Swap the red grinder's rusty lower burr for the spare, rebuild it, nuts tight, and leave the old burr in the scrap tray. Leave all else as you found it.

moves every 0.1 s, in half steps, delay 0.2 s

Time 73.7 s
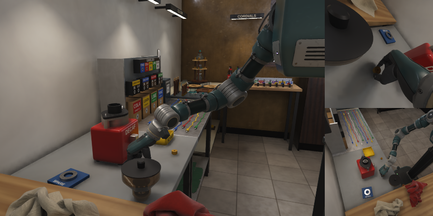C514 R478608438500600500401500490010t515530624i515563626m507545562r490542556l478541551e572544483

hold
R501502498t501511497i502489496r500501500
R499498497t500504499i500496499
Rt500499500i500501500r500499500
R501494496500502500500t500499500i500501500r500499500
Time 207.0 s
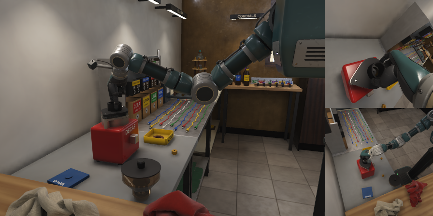C514 R450556481500600500462501592034t515513624i515578625m506545562r489543556l478541551e539535460

R503508497
R503510497
hold
R501498498500500500500
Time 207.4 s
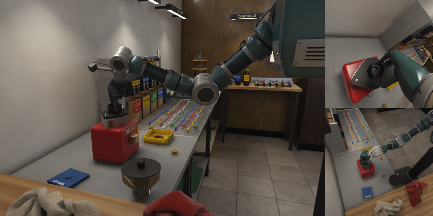C514 R450557481500600500461500592034t515513624i515579625m506545562r489543556l478541551e539535460

hold
hold
hold
hold
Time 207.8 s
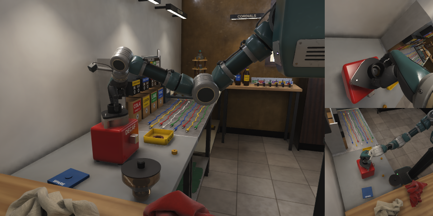C514 R450557481500600500461500592034t515513624i515578625m506545562r489543556l478541551e539535460

hold
R503498497t500512499i502487498
Rt500504500i501495500
R503496499t500499500i500501500
R501492498t500499500
R501476496t500499500i500502500
R503458497500498500500t500498500i500502500
R508448496500490500500t500495500i500506500m500500501r500499501l500500501
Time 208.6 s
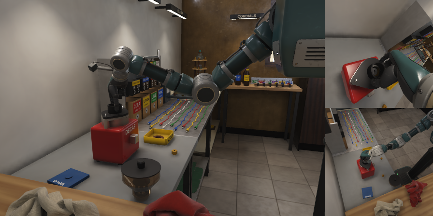C514 R450556481500600500462500592037t515511624i515581625m506545562r489543556l478541551e539535460

R515450499500482500500i500507500m500499506r500498504l500499504
R530464499500474500500i500505500m500500507r500499503l501497504
R544482502502468501500t500499500m500500506r500499506l501498505e543518546
R559502501502464501500m500500506l501500503e562526559
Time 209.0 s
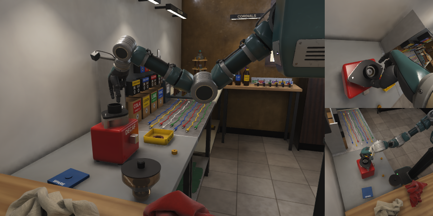C514 R453546481500600500451500587045t515506624i515587626m507544567r490541559l478540554e540535463

R565516501500462500500m500499505r500500502l501500503e572532554
R570528498500462500500r500500502e581538540
R574536500500464500500r500500502l500500502e590536535
R578544499500464500500l500500502
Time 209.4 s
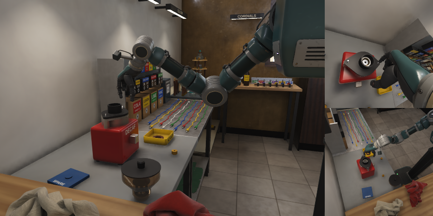C514 R464548482500600500432500573045t515506624i515588626m506543573r490541563l479539557e551539472

R580548502500464500500r500500502
R580552502500464500500
R580556502500464500500r500499501
R580560500501464498500
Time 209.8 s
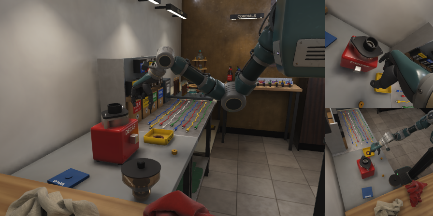C514 R481557482499600500415499552045t515506624i515588626m506543574r490541565l478539559e572547479

R578564501501464498500
R573568502500464500500
R571572501500464500500
R566580499500464500500
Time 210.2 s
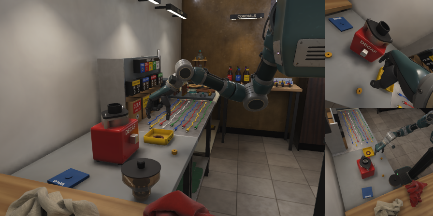C514 R497570482500600501404500528045t515506624i515588626m506543574r490540566l478539560e595548484

R557584500500466500500
R544586500500468500500
R532580500500474500500
R517562499500482500500
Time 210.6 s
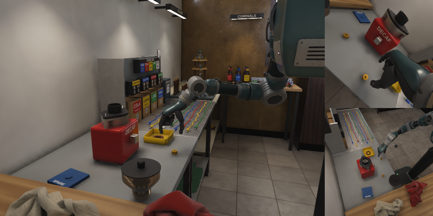C514 R510587482500600500400500502045t515506624i515588626m506543574r490540566l478539560e615543488

R507542498500488500500
R501520496
hold
hold
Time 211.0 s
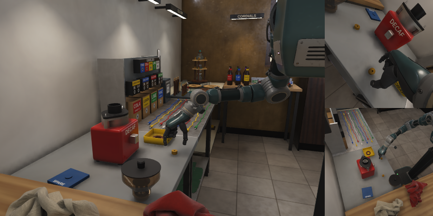C514 R514599483500600500401500490045t515506624i515588626m506543574r490540566l478539560e618541489

R501498498
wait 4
R499518496t500505500i500496500
R498538493
R497542495i500496500
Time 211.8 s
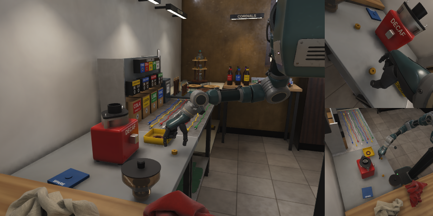C514 R513600483500600500401500490045t515506624i515588626m506543574r490540566l478539560e618541488

R499532497t500504500i500496500
R501518498t500504500i500496500
Ri500495500
Rt500503500i500495500
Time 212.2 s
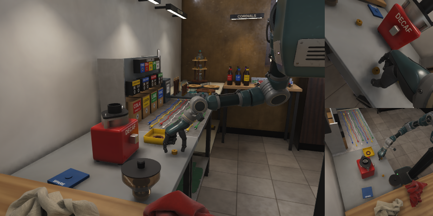C514 R513608482500600500401500490036t515512624i515582626m506543574r490540566l478539560e617544486

Rt500503500i500495500
Rt500504500i500495500
Rt500504500i500494500
Rt500504500i500494500
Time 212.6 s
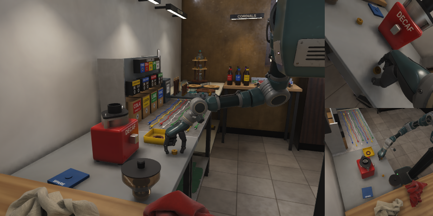C514 R513608482500600500401500490029t515515624i515576626m506543574r490540566l478539560e617544486

Rt500504500i500494500
Rt500504500i500494500
Rt500504500i500494500
Rt500504500i500494500
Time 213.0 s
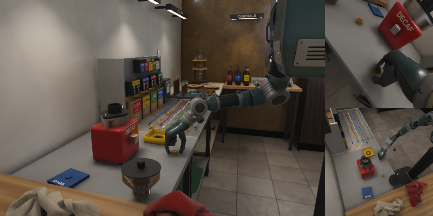C514 R513608482500600500401500490021t515520624i515569626m507543574r490540566l478539560e617544486

Rt500505500i500494500
Rt500505500i501493500
Rt500505500i501493500
Rt500504499i501495498
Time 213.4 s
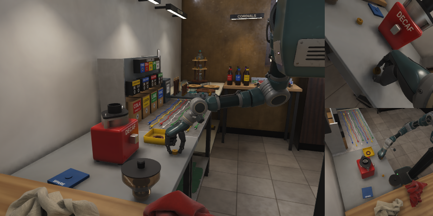C514 R513608482500600500401500490014t515524624i515563626m507543574r490540566l478539560e617544486

Rt500510497i501491496m500500498r500500498l501500498
Rt501516495i502486494m500500497r500500497
Rm500500497l501500497
Rm500500497r500500497
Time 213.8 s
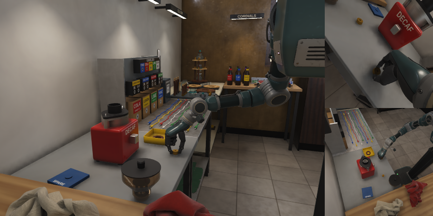C514 R513608482500600500401500490012t515525625i516560626m507543574r490540565l479539559e617544486

Ri502486495m500500497r500500497l501500497
Rm500500497
Rm500500497r500500497l500500498
Rm500500497l500500498
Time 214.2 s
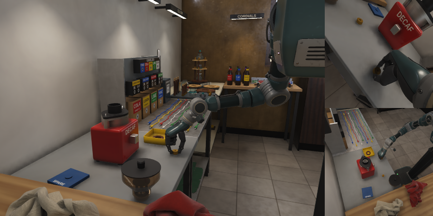C514 R513608482500600500401500490011t515526624i516560625m507544569r490540561l479539555e617544486

hold
R501494496m500500497r500501498l500501498
R501476498
R498452499500498500500
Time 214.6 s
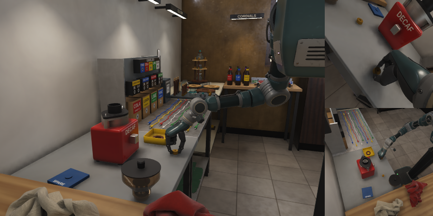C514 R513608482500600500401500490011t515526624i516560625m507544566r490540559l479539553e617544486

R487426502500494500500t501514497m500501498r500501499l500501499
R475406504500492500500
R457400509500490500500
R446404511500490500500r500501499l500501499
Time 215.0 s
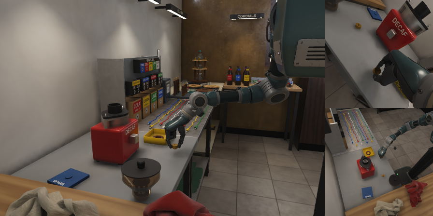C514 R511597482500600500401500487011t515526624i516560625m507544563r490541557l478541552e615539492

R434412514500488500500
R427418515500488500500
R420424517499488502500
R416430518499488502500
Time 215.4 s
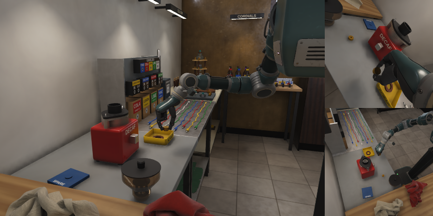C514 R499578486500600500402500480011t515526624i516560625m507545563r490542556l478542551e601536498

R413434519500488500500
R411436519500488500500
R411438519500486500500
R411440519500486500500
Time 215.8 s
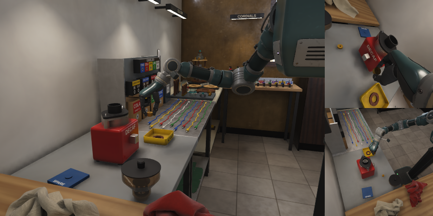C514 R483565490500600500404500472011t515526624i516560625m507545563r490542556l478542551e585533499

R413446519499486502500
R423456516501486503500
R443476512502488501500
R464492507502490501500
